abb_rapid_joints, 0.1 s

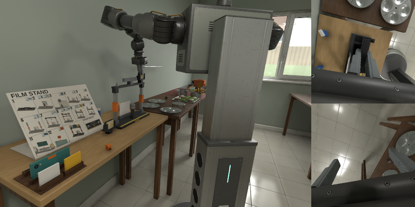R joints 116 30 -115 99 -75 20 156, 544 -250 369, 0 0 -100, 0 100 0, 110. L joints 112 47 -117 100 -62 7 -69, 582 332 333, 24 -14 -96, -54 -84 -1, 11. Torso joints 856. Camera -754 397 417, 96 -14 -23, -13 -99 4
T_ROB_R: MoveAbsJ [115.6,30.0,-115.4,98.7,-74.8,19.9,156.4], vmax, fine, tool0;
T_ROB_R: g_MoveTo 110.0;
T_ROB_L: MoveAbsJ [111.6,47.0,-116.9,100.4,-61.7,6.5,-69.2], vmax, fine, tool0;
T_ROB_L: g_MoveTo 11.1;
Set_torso [856.4];

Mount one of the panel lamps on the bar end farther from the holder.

T_ROB_L: MoveAbsJ [111.6,47.0,-116.9,100.4,-61.7,6.6,-69.2], vmax, fine, tool0;
T_ROB_L: g_MoveTo 24.1;
